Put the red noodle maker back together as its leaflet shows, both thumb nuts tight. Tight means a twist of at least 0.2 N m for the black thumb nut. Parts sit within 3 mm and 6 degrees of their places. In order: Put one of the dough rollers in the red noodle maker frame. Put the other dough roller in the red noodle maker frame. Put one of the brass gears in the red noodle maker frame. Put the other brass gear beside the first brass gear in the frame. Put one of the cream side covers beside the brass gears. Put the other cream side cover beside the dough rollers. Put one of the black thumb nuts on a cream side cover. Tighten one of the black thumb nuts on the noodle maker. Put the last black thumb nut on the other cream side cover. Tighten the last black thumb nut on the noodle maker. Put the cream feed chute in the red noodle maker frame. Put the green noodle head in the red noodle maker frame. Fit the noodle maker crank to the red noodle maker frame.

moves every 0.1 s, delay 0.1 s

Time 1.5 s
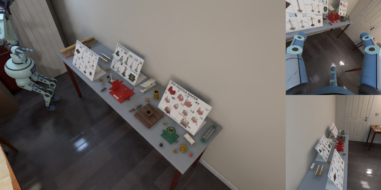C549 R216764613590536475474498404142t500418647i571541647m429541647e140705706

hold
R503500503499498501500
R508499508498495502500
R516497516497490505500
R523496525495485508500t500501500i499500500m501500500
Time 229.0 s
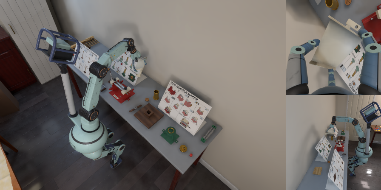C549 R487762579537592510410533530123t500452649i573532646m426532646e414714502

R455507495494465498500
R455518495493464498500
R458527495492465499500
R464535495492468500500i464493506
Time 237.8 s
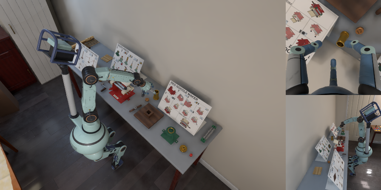C549 R516793520550583524436517575068t500458647i536521646m464521646e409706478

B502482500
B502479500
B502477501
B502475501
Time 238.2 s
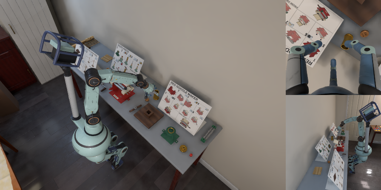C549 R522793515550583524436517575068t500458647i536521646m464521646e414706474

B502473500
B503471500
R501500500 B503469500
B503468500
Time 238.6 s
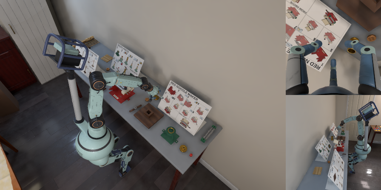C549 R531792507550583524436517575068t500458647i536521646m464521646e423706466

B502467500
B503465501
B503464501
B503463500
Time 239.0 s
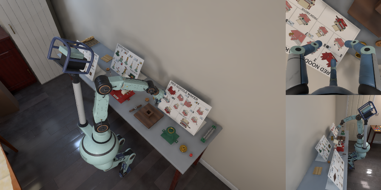C549 R542792498550583524436517575068t500458647i536521646m464521646e434706457

B503463500
B503461500
B503461501
B504461501
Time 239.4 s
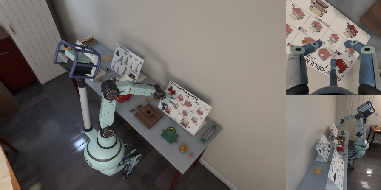C549 R555792486550583524436517575068t500458647i536521646m464521646e447706446

B504461500
B503461500
B503460500
B503460500
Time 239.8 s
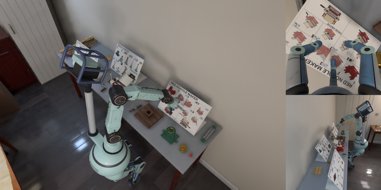C549 R568792476550583524436517575068t500458647i536521646m464521646e460706434

B503461500
B504462501
B504463501
B503464500
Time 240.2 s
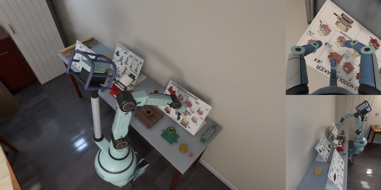C549 R582792464550583524436517575068t500458647i536521646m464521646e473706423

B503465500
B503466500
B503466501
R500500500 B502467501
